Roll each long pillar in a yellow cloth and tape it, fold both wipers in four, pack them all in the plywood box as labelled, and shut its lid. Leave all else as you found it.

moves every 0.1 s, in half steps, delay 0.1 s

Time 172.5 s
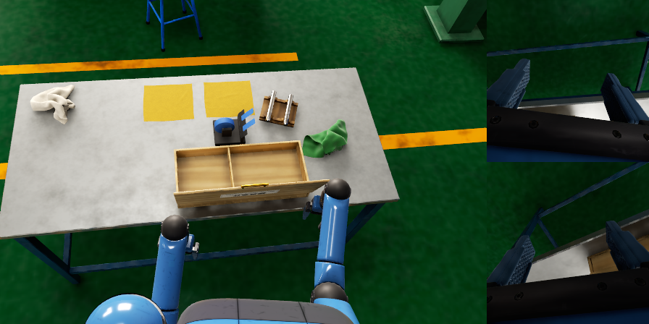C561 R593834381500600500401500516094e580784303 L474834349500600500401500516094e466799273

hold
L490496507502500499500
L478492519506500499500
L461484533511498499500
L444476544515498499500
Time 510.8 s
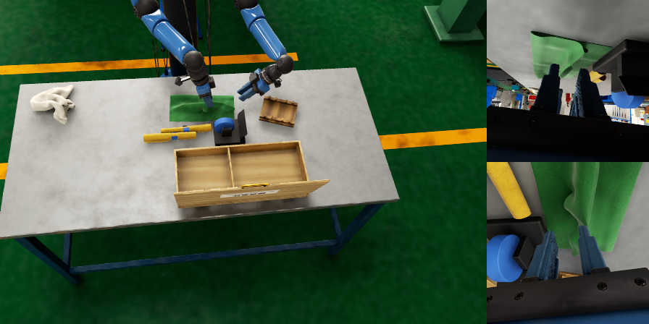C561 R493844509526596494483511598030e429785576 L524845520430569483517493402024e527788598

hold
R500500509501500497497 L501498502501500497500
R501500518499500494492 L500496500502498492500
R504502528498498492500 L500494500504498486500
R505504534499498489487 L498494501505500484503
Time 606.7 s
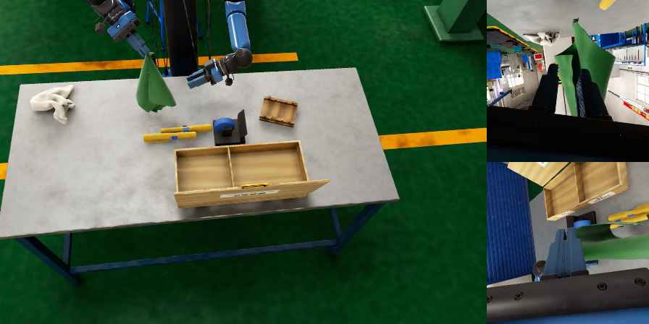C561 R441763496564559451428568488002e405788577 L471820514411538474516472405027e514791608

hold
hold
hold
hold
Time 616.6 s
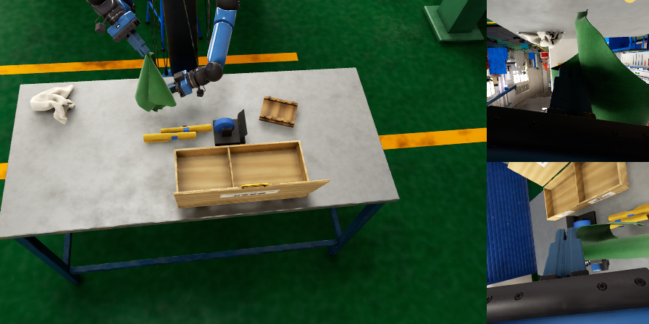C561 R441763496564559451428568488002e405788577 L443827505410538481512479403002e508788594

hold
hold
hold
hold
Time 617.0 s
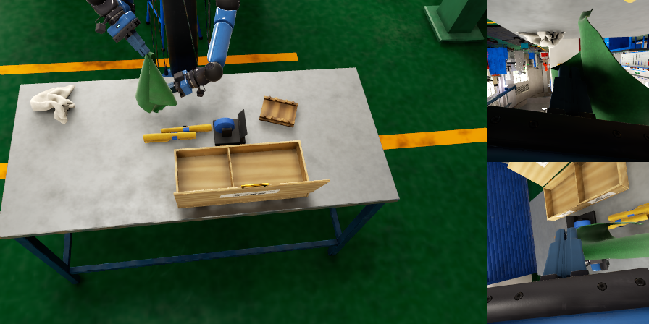C561 R441763496564559451428568488002e405788577 L443827505410538481512479403002e508788594

hold
hold
hold
hold
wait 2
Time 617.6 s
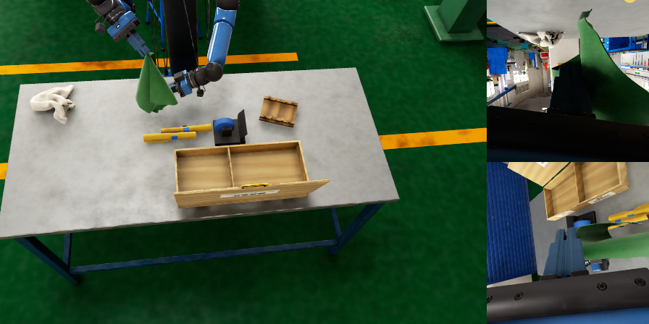C561 R441763496564559451428568488002e405788577 L443827505410538481512479403002e508788594

hold
hold
hold
hold
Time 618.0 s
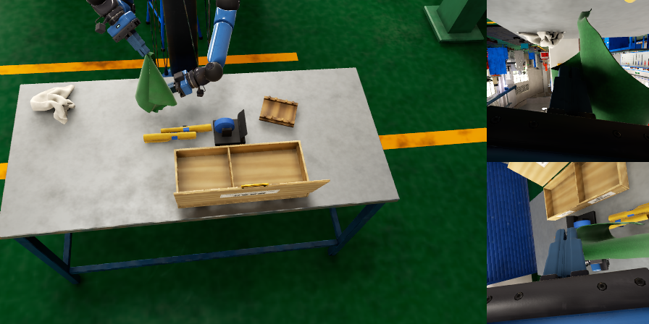C561 R441763496564559451428568488002e405788577 L443827505410538481512479403002e508788594

hold
hold
hold
R497500499498508501500 L504498498
R493500499498516501500 L508498498499498498500
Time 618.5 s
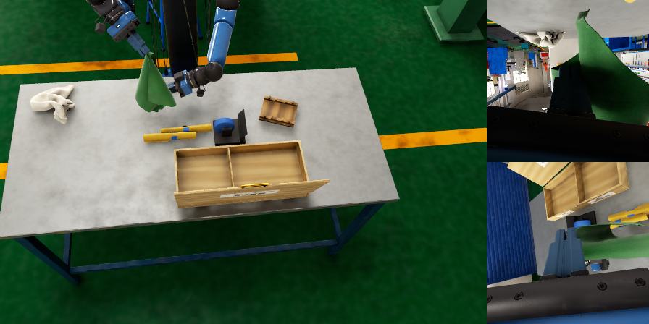C561 R440763496564559451428568489002e405788577 L443827505410538481512479403002e508788594

R489498497500526500500 L512494498500498496500
R485498497500532500500 L514492497499496494500
R483500498500536500500 L514490497496496493500
R482500496500536500500 L514492497496496493500
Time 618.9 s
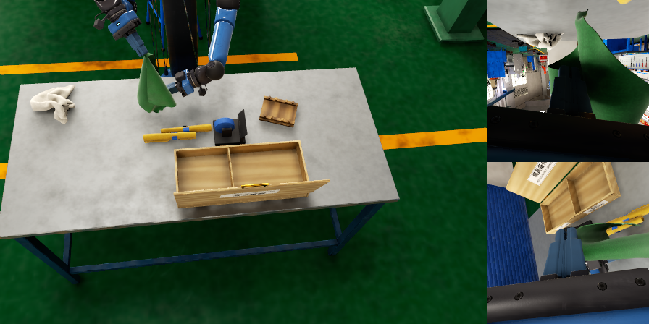C561 R438763495552559439427568504002e407790582 L445826504411541478513477403002e509788595

R480498497500536500500 L514488497499496494500
R478500498500538500500 L512488496499496494500
R478500496498538501500 L510488497497496495500
R478500496498536501500 L510486497497496495500
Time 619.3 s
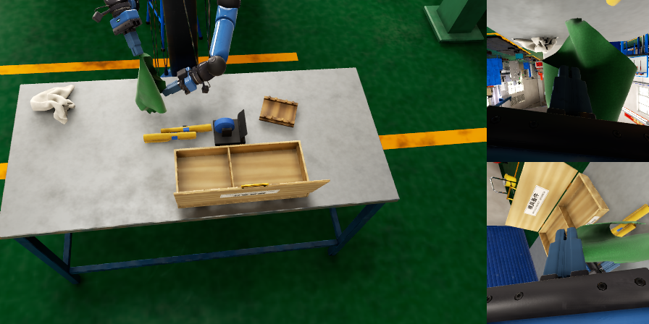C561 R433763494533559427431568524002e409791587 L448824504414545475515475404002e509789597

R477498499500536500500 L510484497498496492500
R475498500500536500500 L508484498497496490500
R474500498500536500500 L508484498496496488500
R474500498500536500500 L507482496497494486500
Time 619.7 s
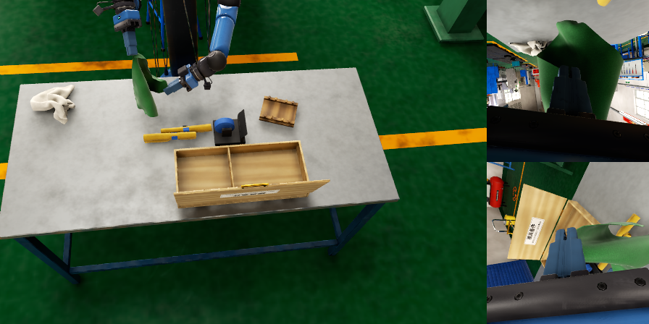C561 R428763494512559420440568541002e410791589 L450820503418550471516472405002e509789599

R472500495500538500500 L507480496499494485500
R469500494500538500500 L507478496499496485500
R469500494500536500500 L509476495497496486500
R469500494500536500500 L507474496496494484500
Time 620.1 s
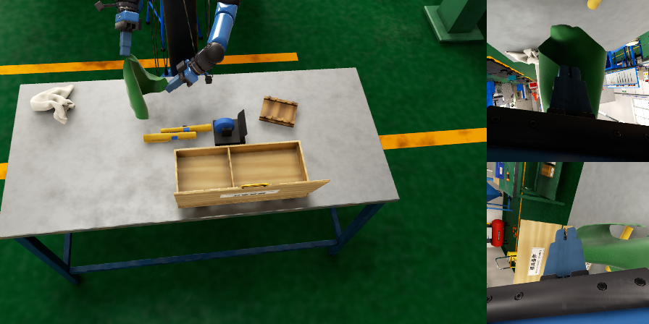C561 R421763493489559420454568556002e413791587 L452816502425558468516469406002e509789600

R467502493500538500500 L506474499496494484500
R468502495500538500500 L505474497497494486500
R469502497500536500500 L505474497499496485500
R469500497502532499500 L504474498498496483500
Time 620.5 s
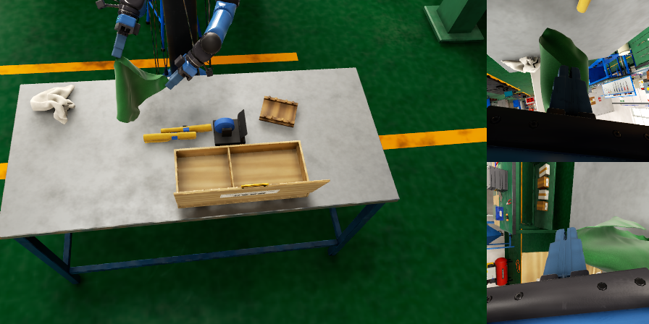C561 R414763491467559426471569567002e415789582 L454810501434566463516465408002e508789599

R470504496504518495500 L503474496496494484500
R472506495504504491500 L503474496496492484500
R471510497506496490500 L501474497497492481500
R472512499506496490500 L499472498497492481500
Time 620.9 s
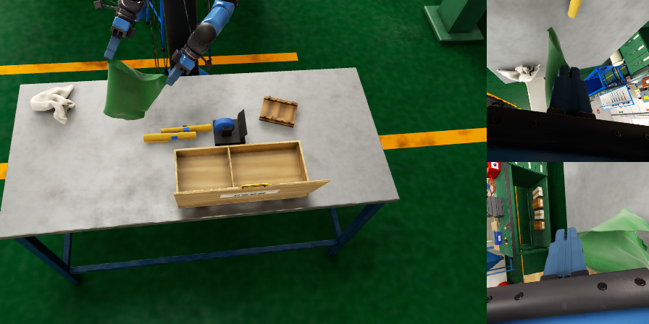C561 R408764490462562431482568571002e414789579 L454805501445572459516461410002e506789598

R472514499506496490500 L499472498495492482500
R471516497506494490500 L501474497495492482500
R473518496505494488500 L500476496497490481500
R476520497505496488500 L498476496497490481500
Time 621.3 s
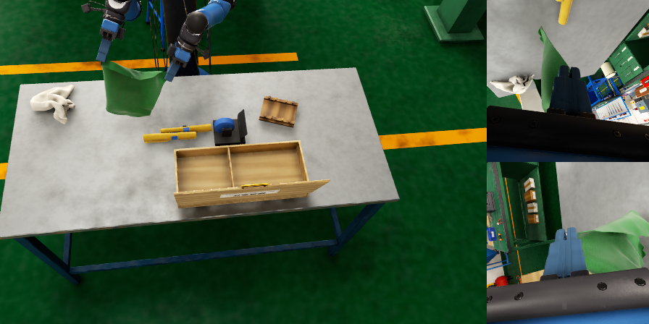C561 R402768489470568433484566574002e410789580 L454799500458578453516456412002e502788595

R476522497508496489500 L497478499495492482500
R476522497508494489500 L497480499495492482500
R478522498508494489500 L499484498498492483500
R481524499508494489500 L498486496499492482500
